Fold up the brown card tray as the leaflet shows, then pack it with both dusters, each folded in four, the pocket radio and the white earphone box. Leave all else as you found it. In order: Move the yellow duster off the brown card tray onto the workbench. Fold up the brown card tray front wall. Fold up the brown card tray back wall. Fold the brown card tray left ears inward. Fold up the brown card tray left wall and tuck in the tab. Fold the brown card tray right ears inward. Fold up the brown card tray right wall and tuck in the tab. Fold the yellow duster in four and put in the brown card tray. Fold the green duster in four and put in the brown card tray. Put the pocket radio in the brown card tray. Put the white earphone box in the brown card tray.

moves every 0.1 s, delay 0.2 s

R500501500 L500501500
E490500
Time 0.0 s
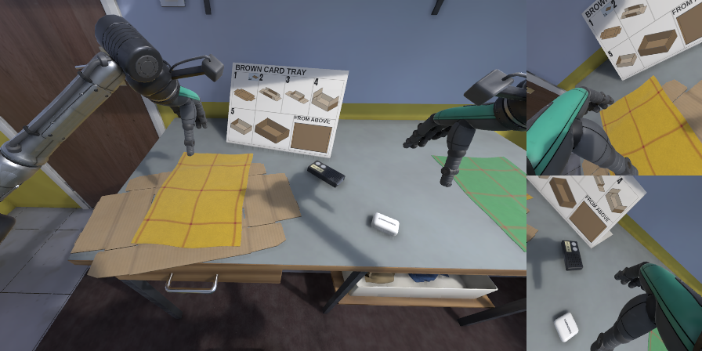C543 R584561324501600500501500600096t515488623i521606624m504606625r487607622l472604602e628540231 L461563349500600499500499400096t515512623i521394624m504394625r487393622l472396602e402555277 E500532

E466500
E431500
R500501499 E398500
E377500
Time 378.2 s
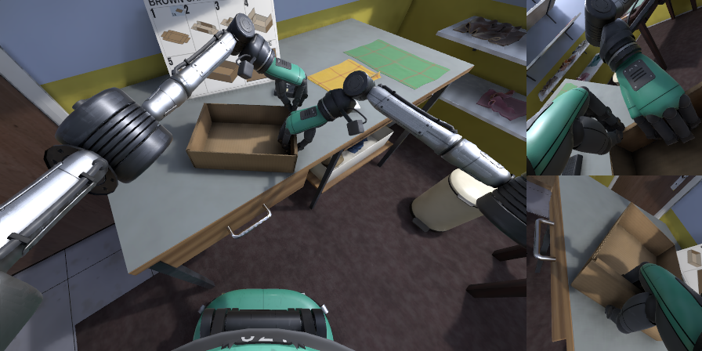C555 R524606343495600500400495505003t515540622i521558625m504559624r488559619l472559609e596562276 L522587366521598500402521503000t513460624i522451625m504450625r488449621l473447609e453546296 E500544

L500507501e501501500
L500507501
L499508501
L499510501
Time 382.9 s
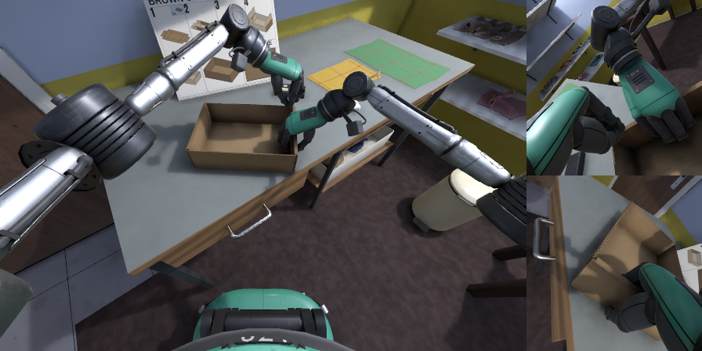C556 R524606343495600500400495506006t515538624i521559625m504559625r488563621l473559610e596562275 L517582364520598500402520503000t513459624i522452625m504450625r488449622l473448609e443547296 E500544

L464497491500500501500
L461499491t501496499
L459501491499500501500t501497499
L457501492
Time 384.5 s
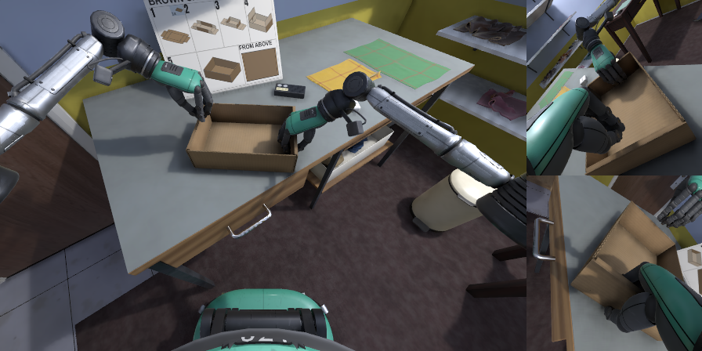C555 R524606343495600501400495506006t515538624i521559625m504559625r488563621l473559610e596562276 L458584352517599500402517503000t513459624i522452625m504450625r488449622l473448609e401552279 E500544

hold
hold
L500502501
Li501497501
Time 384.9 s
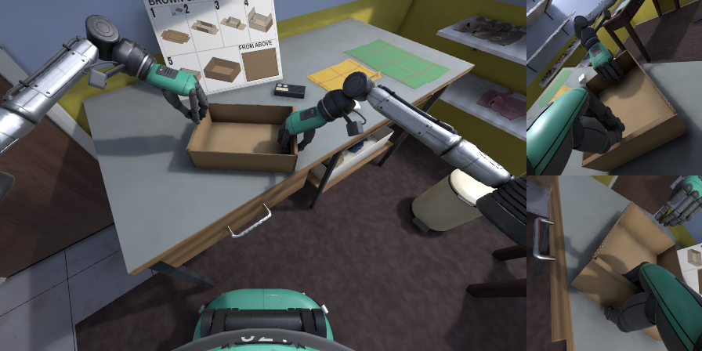C555 R524606343495600500400495506006t515538624i521559625m504559625r488563621l473559610e596562276 L456585352517599499402517503000t513459624i522452625m504450625r488449622l473448609e400552278 E500544

hold
Rt501507498i500497500l499498499 Li501498500
hold
hold
Li500498500
hold
hold
hold
hold
hold
hold
hold
hold
Rt500508498i500497499l501498500
hold
hold
hold
hold
hold
hold
Li501497500
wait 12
L500504500
L500507500
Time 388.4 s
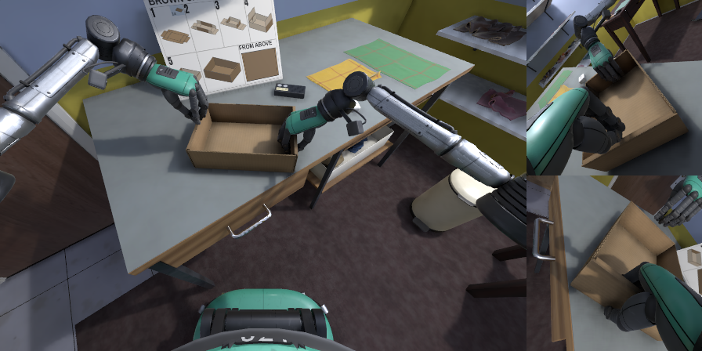C555 R524606343495600500400495506005t516538624i521558625m504559625r488563621l473558610e596562276 L456585352517599499402517503000t513459624i522452625m504450625r488449622l473448609e400552278 E500544

L500508501
L501507501
L501507501
L500506500
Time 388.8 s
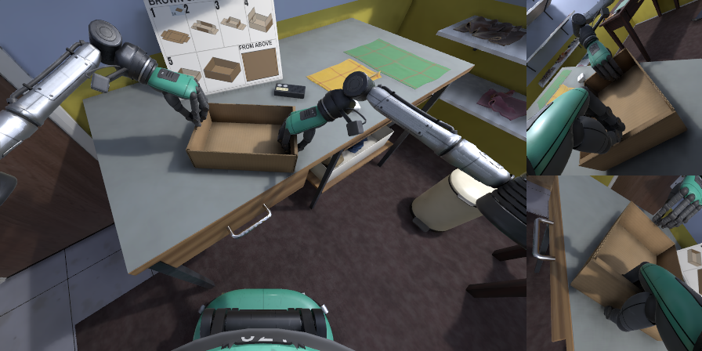C556 R524606343495600500400495506005t516538624i521558625m504559625r488563621l473558610e596562276 L456587352517599499402517503000t513459624i522452625m504450625r488449622l473448609e400553278 E500544

L500508500t502484493i499504497m500505498
L500509500t504471484i498512493m500509495
L501511500t505465479i498515491m501511494
L502511500t505468480i497512492
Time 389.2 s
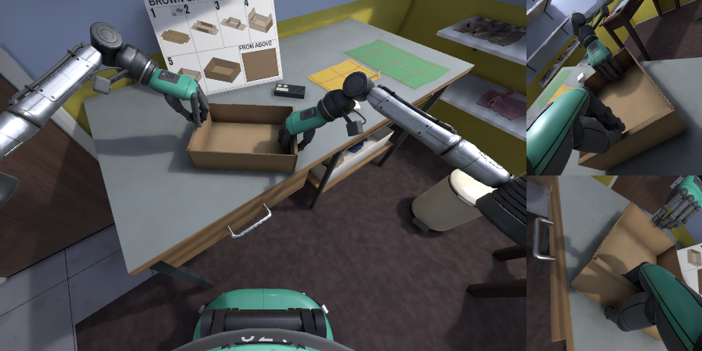C555 R524606343495600501400495506005t515538624i521558625m504559625r488563621l473558610e596562276 L456587352517599500401517503000t513456622i524454624m504450625r488449622l473448609e400554278 E500544

L501509501t502484490i498504498m501508496
L499507501t500494496i502505499m499508497r500504500l500504500
L498506501t499501500i503499503m499505499
Lt498510503i500496502m500502500
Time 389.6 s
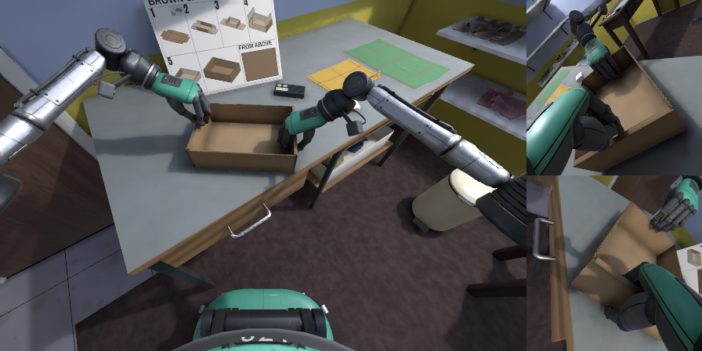C555 R524606343495600501400495506005t515539624i521559625m504559625r488563621l472559610e596562276 L457590352517599500402517503000t515444617i524455623m504450625r488450622l473448610e400555278 E500544

Lt497511504i499496502
Lt497510503
hold
L499498500i501496501m500499500r500498499l500496500
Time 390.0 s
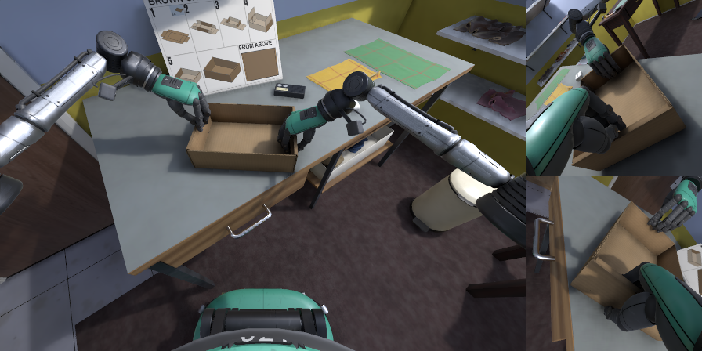C555 R524606343495600500400495506005t515539624i522559625m504559625r488563621l472559610e596562276 L457591352517599500402517503000t514448618i524452625m503451625r487452622l473451609e401555278 E500544

L499494500t497509502
L499490501i502497501m501500500r500502499l499500500
L500490501500500501500t496509502i502497501m500499500r500499500l499501500
L499493500500500504500i502495502m500499500l500499500
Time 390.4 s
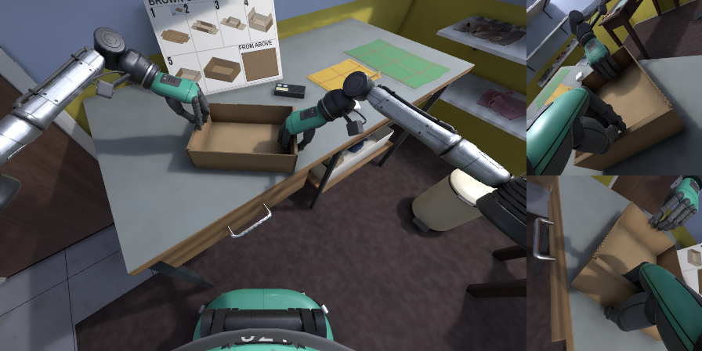C556 R524606343495600500400495506005t515538624i522559625m504559625r488563621l473559610e596562276 L456588352517599500401517503000t514449617i524452625m503451625r487451621l473448609e400554278 E500544

L497497500500500507500m500499500
L497501500500500506500
L498505500500500504500
Rt501508497m500499500 L500507500
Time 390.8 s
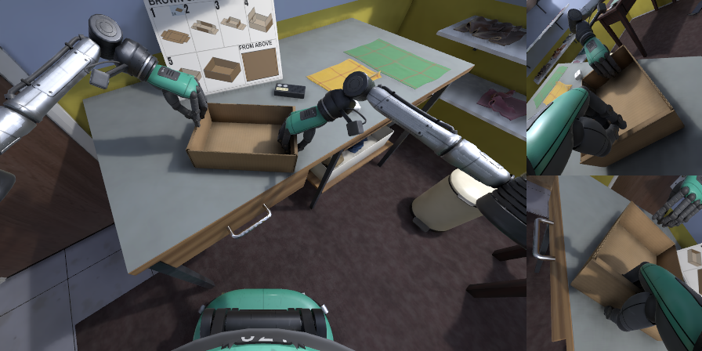C555 R524606343495600500400495506005t515538624i522559625m504559625r488563621l473559610e596562276 L455586352510600500401510503000t515450617i526448626m504452624r487450621l473448609e400552279 E500544

L500507501
L500507501
L500507500
L500508500
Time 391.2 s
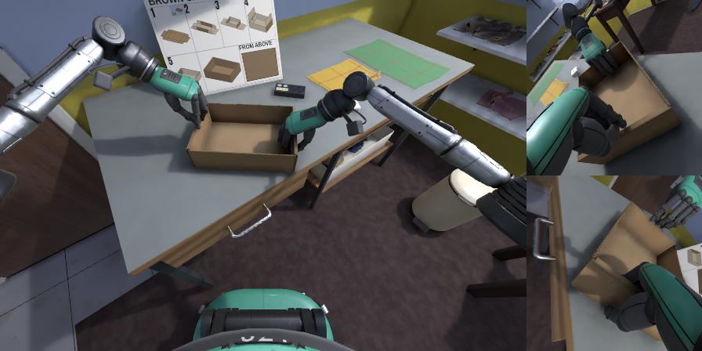C555 R524606343495600501400495506005t516539624i522559625m504560625r488563621l473559610e596562276 L455588352509600500400509503000t515451617i526447626m504453624r487450621l473447609e400552279 E500544

L499510500
L499511500
L499513500
Li500501500e499499500
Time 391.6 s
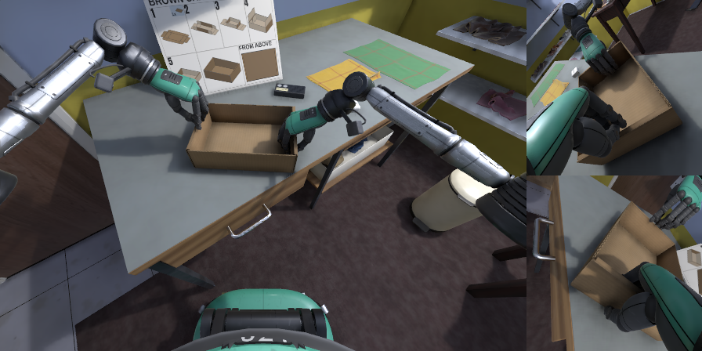C555 R524606343495600501400495506005t516539624i521559625m504560625r488563621l472559610e596562276 L455588352509600501400509503000t515451617i526447626m504454623r487450621l473447609e400553279 E500544

hold
Lt495506502
hold
Rt501512496i499494499m500497500r500499500
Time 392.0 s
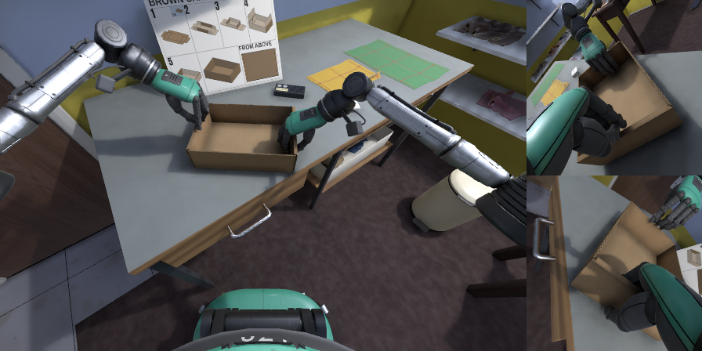C555 R524606343495600501400495506005t515539624i521558626m504559625r488562621l472559610e596562276 L455588352509600501400509503000t515452617i526448626m504454622r487450621l473447609e400552279 E500544

Rt502523490i499488496m500494498r500498499l500497499 L498510500
Rt504533482i499482493m500491497r500496499l500496499 L498507500t495506502i499501500
Rt504533482i499482492 L498503500
R500504501t504534482i498481492m501491496 L498498500t496504501
Rt504533482r500498500l501496499 L499493500t496506501i500499500m499495502r500498500l500498500
R500503500500501500500 L500487500t495511502i501495501m499492502r500495500l500496500
R500502500500502500500 L499486500t495514503i500493502m499490502r500494500l500495500
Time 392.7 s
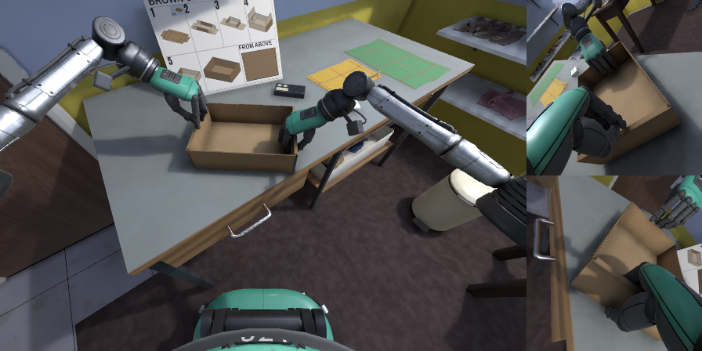C556 R524606343495600500400495505003t515540623i520558625m504558625r488560620l472558610e596562276 L455586352508600500400508503000t515452617i526448626m504453624r487449621l473447609e400551279 E500544

R499502500500504500500 L498488499t496513503i501491502m499491502r500494500l500494500
R498502498500506500500r500497499 L496490498t500508502i500490502m501496500
R498501496500507500500 L495492498500499501500t501504503m501497500r500497500l499496500
R497501495500508500500 L494494497t502502503i500495500
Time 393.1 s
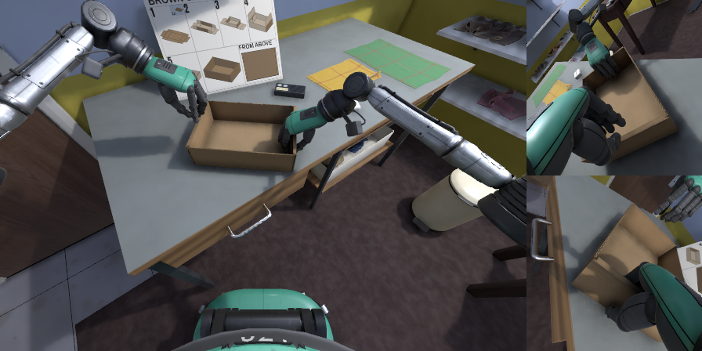C556 R524606342495600500401495510003t514540623i519558625m504558625r487559621l471558610e597562274 L454581351509600500400509503008t510466620i525443627m503442626r487443621l473441609e399549278 E500544

R497502495500510500500e508496495 L493495496500499501500t502501502i498497499m500497500r500497500l500497500
R497502496500510500500 L492495496t502500501i499497499
R496501495500510500500 L493496496500498500500t502501501i499496499m500498500r500497500l500498500
R496501495500510500500 L493497496i499498499
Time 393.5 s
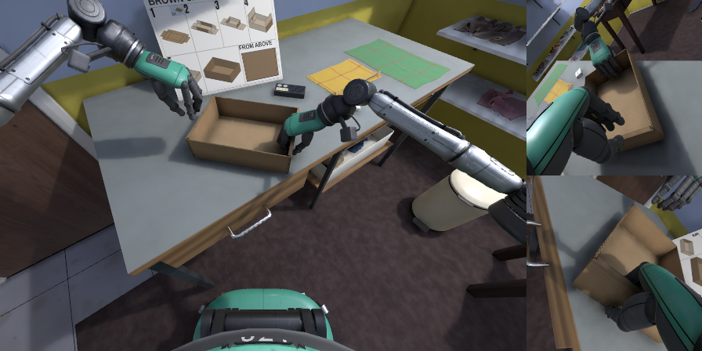C555 R523607341495600501403495522003t515540623i518558625m504558625r487558620l471557609e600562272 L451578350507600500400507501013t513468623i523440627m504440625r487440621l473437609e397548277 E500544

R497501495500510500500 L493496496500499501500i498498499m500498500r500498500l500498500
R497502495500510500500 L493496496500499501500
R497502495500510500500 L493495496t501501501i499498500m500498500r500498500l500498500
R496502494500510500500 L492496496499499501500i499499500
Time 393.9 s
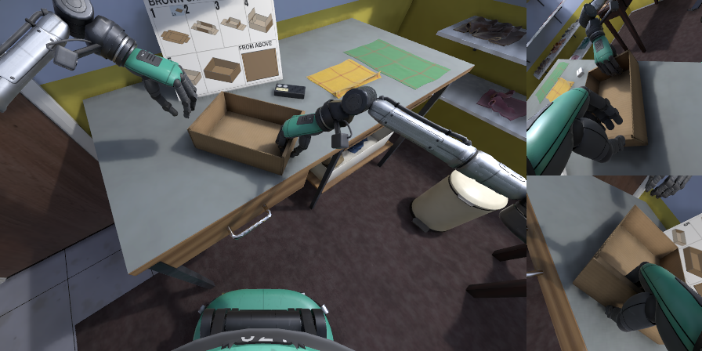C555 R521607339495600502407495535003t515540623i518558625m504558625r487558620l472557609e603562270 L448576348506600500400506499017t514469624i522438626m504438625r487437621l473435609e395547275 E500544

R496502494500510500500 L492496496t501502501i500498500m500498500r500498500l500498500
R497502495500510500500 L493496496500499501500
R497501495500510500500 L494496496m500498500r500498500l500498500
R496502495500510500500 L495497497500499500500t500501500i500498500m500498500
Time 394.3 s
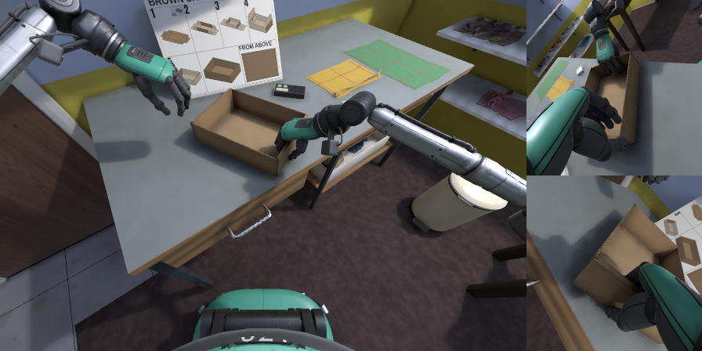C555 R520607337496600503412495548003t514540623i518558625m504558625r487558620l472557609e604562268 L445574347505600500400505498020t515471625i521436626m504436626r487435621l473433609e393547274 E500544

R496502495500510500500 L497498497500499500500
R497502495500510500500 L499498497500499501500t500502500m500498500r500498500l500498500
R497502495500510500500 L500499496r500499500
R497502495499510500500 L501499496500500501500t500502500i500499500r500498500
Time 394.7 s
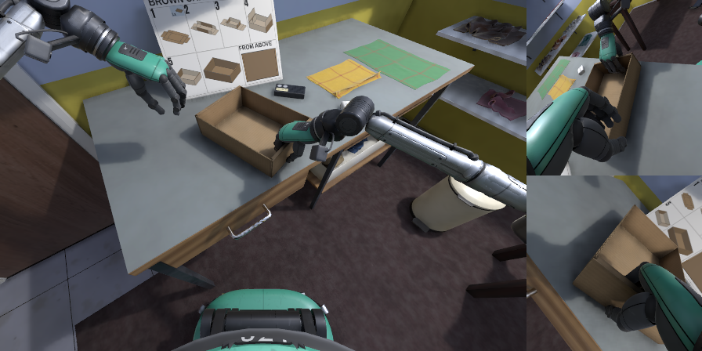C555 R518607335496600503420495560003t514540623i518558625m504558625r487558620l472557609e605563267 L444572346505600500400505497023t515472625i521434626m504434626r487434621l473432609e392546272 E500544

R497502494499510500500 L502500496500500501500
R496502494500510500500 L502500497t500502500i500498500m500499500r500498500l500498500
R496502495500510500500e500500500 L502500497499500501500r500499500l500499500
R496502495500509500500e499501501 L502499497i500498500m500498500r500499500l500498500
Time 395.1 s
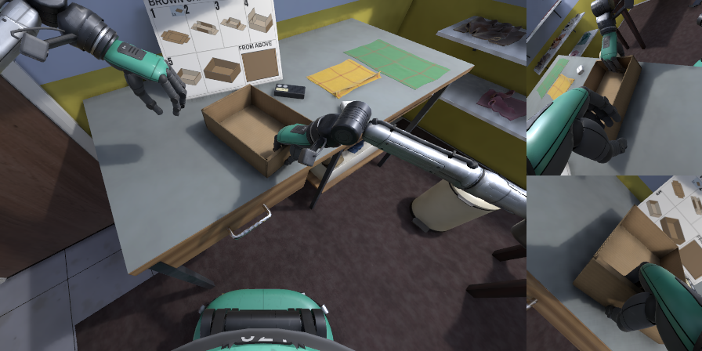C555 R517607333496600504429495570003t514540623i518558625m504558625r487558620l472557609e605564266 L444572344503600500400503497026t515474625i521433626m504433626r487432621l473430609e391546271 E500544

R497502495500510499500e498503501 L502499497500500501500
R497502495500510500500 L502500497t500502500i500498500m500498500r500498500l500498500
R497502495500510500500 L502499497500500501500r500499500
R496502495499510500500 L502499496500500501500m500498500r500498500l499498500
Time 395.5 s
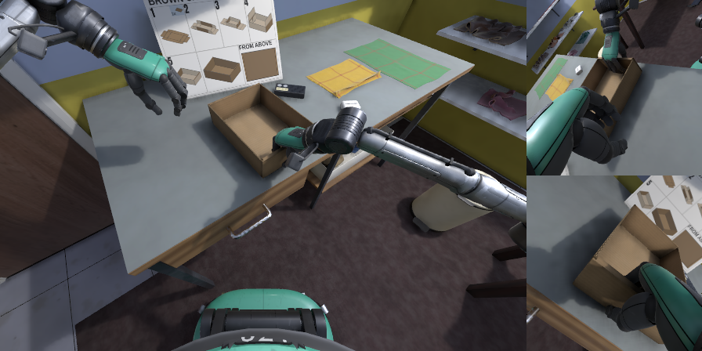C556 R516606331497600504439495579003t514540623i518558625m504558625r487558620l472557609e605565266 L445571343502600500400502497030t515475625i521431626m504431626r487430621l473428609e391545271 E500544

R496502495499510500500 L501499496500500501500
R496502495500509500500 L501500497500500501500t501502500i500499500r500498500
R497502496500508500500 L501500498l500499500
R498502497500506500500 L501500498500500501500
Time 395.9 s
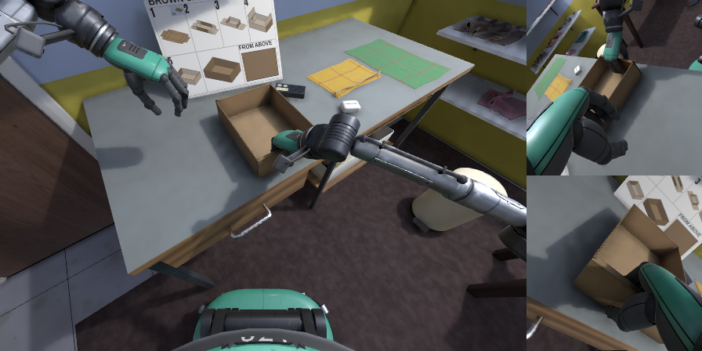C556 R514606329497600505450494587003t514540623i518558625m504558625r487558620l472557609e603567266 L446570341501600500400501497033t515477625i521430626m504429626r487428621l472426609e390545271 E500544

Rt505532483i501480492m500491496l500497499
hold
R500502499499501499500
Ri503478490l501497499
